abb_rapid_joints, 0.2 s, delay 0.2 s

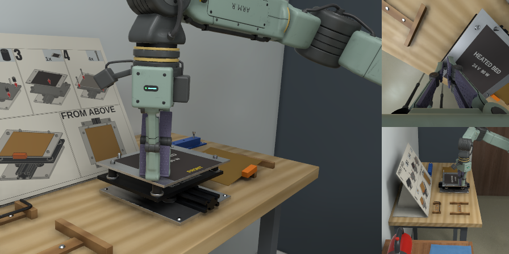R joints -34 111 -89 80 -69 95 42, 363 552 82, 0 0 -100, 96 -29 0, 7. Torso joints 584. Base. Camera -159 628 259, 95 -24 -21, -23 -97 5
MoveAbsJ [-33.7,111.5,-88.6,80.4,-69.1,94.9,41.8], vmax, fine, tool0;
g_MoveTo 7.1;
Set_torso [584.3];
Set_base [0.0,0.0,0.0];

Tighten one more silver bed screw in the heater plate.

MoveAbsJ [-33.5,112.6,-90.0,80.3,-67.7,93.8,55.8], vmax, fine, tool0;
g_MoveTo 0.0;
